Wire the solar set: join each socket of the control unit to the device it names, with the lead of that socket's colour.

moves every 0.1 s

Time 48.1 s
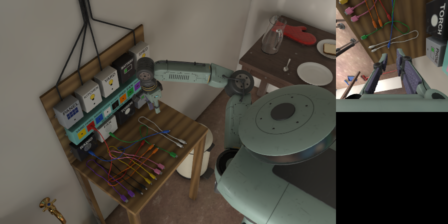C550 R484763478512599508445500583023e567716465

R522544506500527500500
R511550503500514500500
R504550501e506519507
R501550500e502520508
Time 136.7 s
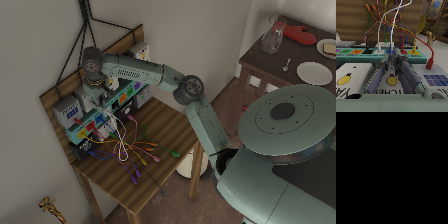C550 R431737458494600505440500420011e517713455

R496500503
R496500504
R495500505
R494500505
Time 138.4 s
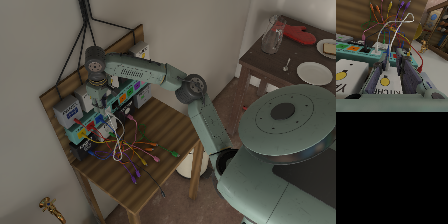C550 R436736452494600502463500407023e520713457

R531528464500453490500e509517514
R529531466501452488500e501517511
R526534469503452487500e497517508
R524538471505452487500e495514505
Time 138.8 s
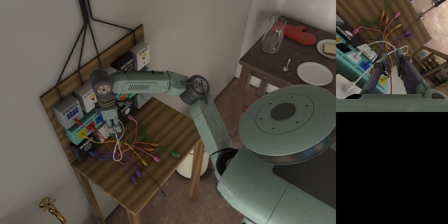C550 R447748438507600505528503404023e523720462

R523541471506452487500e496509502
R522541472507454490500e502499500
R523543471508453492500e502501501
R523544471508452494500e500509504
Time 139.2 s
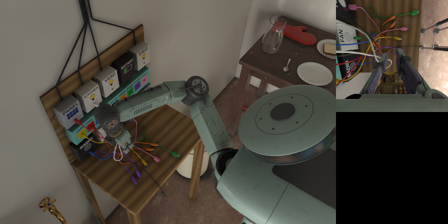C550 R457765427512597523582503443023e523721463

R522544471508452496500e497516506
R521543471509453498500e497517506
R521543471509453499500e496517505
R519545472509453501500e497519506
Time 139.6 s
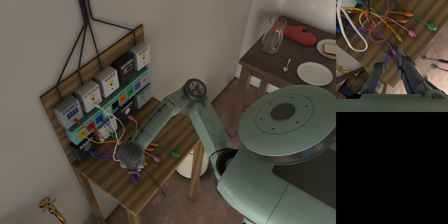C550 R466783415494592539600503507023e521728465

R515545477508455502500e501520508
R504535498505471502500e511519510
R494524519502487500500e522516514
R491512529e526512513
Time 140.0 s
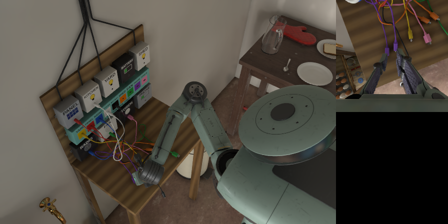C550 R468798413475588540587503550023e525735469

R496506525499500500500e526508511
R499502515e517503506
hold
hold
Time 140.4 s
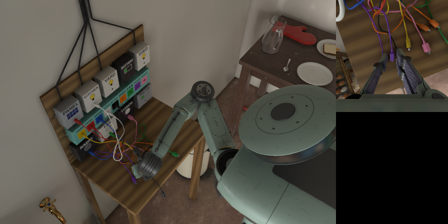C550 R467799420474589539587503550023e532737471

hold
R500499500
hold
hold
hold
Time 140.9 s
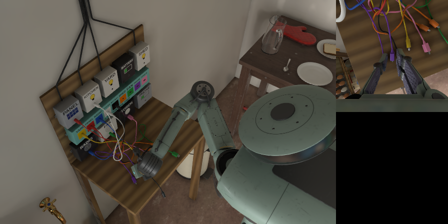C550 R467799420474589539587503550023e531737471

R499508503506500503500
R498515506510499505500
R496517507508499504500
R496514507504500502500
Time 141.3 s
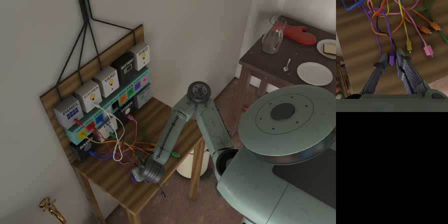C550 R466804422470583547586502551023e528736470

R497509505
hold
hold
hold
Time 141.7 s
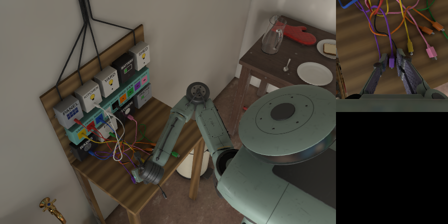C550 R465806423470583548586502550023e528737470

hold
hold
hold
R500500500500500500477
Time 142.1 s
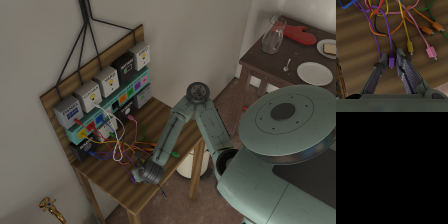C550 R465806423470583548586502550023e528737470

hold
hold
hold
hold
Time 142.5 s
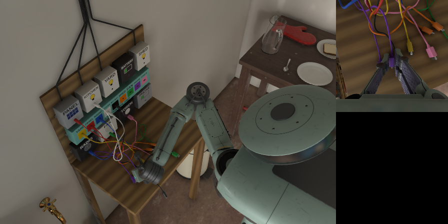C550 R465806423470583548586502550012e528737470

hold
hold
hold
hold
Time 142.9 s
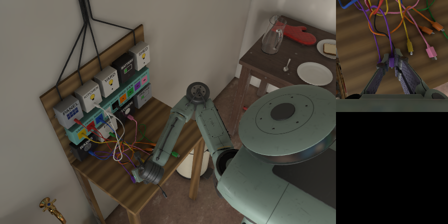C550 R465806423470583548586502550011e528737470

hold
hold
hold
hold
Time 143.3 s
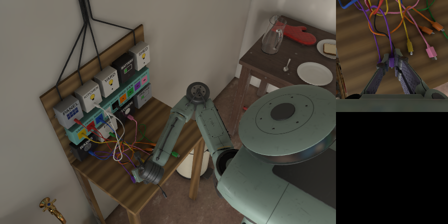C550 R465806423470583548586502550011e528737470

R500491499498499499500
R502483497494499496500
R506484494483498489500
R510492490473497482500
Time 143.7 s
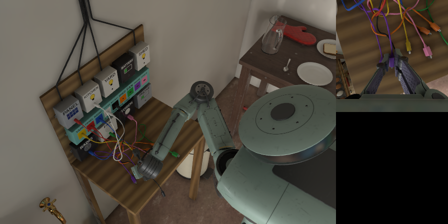C550 R466801422475589539586502552011e533738472

R511499488468497479500
R510504487469497480500
R507511490478498486500
R505516495487498491500e503518502
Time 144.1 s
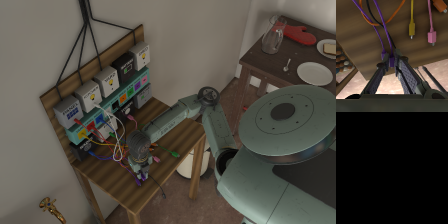C550 R470802417500600499584501555011e539750475

R503518498
R501516499499500499510
R500510500500500500509
R500504500500500500500
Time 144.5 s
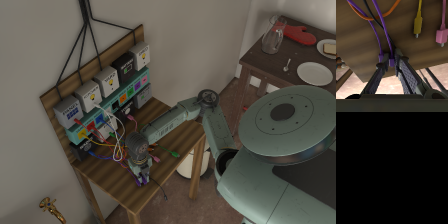C550 R471808416503600495583500555015e539754475

hold
R500502501499500499500
R499501502494500496500
R498500503490500494500
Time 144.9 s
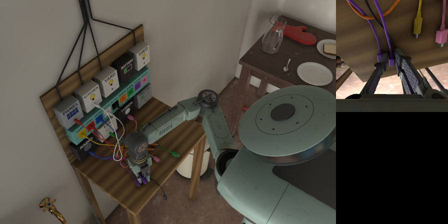C550 R471808416504600494583500556020e539755476

R499500502492500495500
R499501501
hold
hold
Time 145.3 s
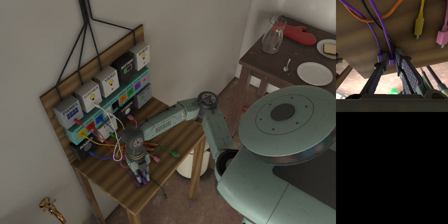C550 R470808417510598485583500556020e539757476

hold
hold
hold
hold
